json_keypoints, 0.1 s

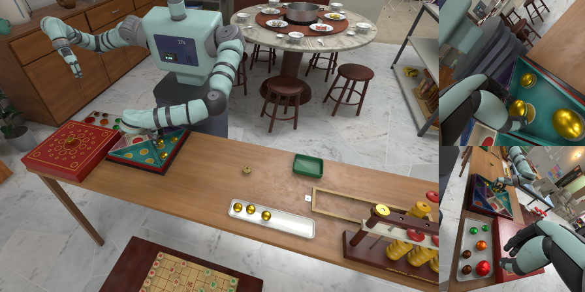R 298 -404 221, -1 0 -100, 63 77 -1, 12, tips 13 27 104, 18 52 105, 3 52 105. L 414 22 43, 0 0 -100, 100 0 0, 16, tips 13 -19 105, 13 -59 105, 6 -37 55. Base. Camera 1030 500 727, -68 -23 -70, -32 95 -1
{"right": {"points": [299.4, -404.2, 340.5, 288.3, -416.5, 220.6, 308.5, -391.8, 220.5], "thumb": [12.6, 27.1, 104.2], "index": [17.7, 51.6, 105.4], "middle": [3.1, 51.5, 105.2]}, "left": {"points": [414.6, 21.4, 163.2, 432.1, 21.7, 43.2, 396.4, 21.5, 43.3], "thumb": [13.0, -19.5, 104.6], "index": [12.6, -58.6, 105.1], "middle": [5.5, -37.0, 55.5]}, "base": [0.0, 0.0, 0.000]}

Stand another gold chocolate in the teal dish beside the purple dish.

{"right": {"points": [299.5, -404.3, 340.4, 288.4, -416.8, 220.5, 308.7, -391.9, 220.3], "thumb": [12.6, 27.4, 104.3], "index": [17.7, 51.4, 105.4], "middle": [3.1, 50.9, 105.1]}, "left": {"points": [414.1, 20.9, 151.3, 424.2, 21.0, 31.3, 403.4, 20.9, 31.4], "thumb": [12.9, -26.8, 103.0], "index": [13.4, -52.5, 103.8], "middle": [5.5, -37.0, 55.3]}}
